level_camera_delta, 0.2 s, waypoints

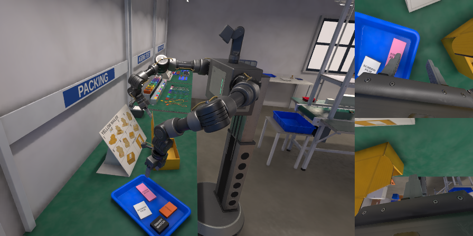R -143 581 1260, 56 83 -9, -6 15 99, 0. L -76 678 793, -22 96 17, 62 0 79, 63. Base. Camera 774, 3 42 91, 100 -8 0

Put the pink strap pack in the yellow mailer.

R501500500500500500500 L487509452497516498500 B500500500
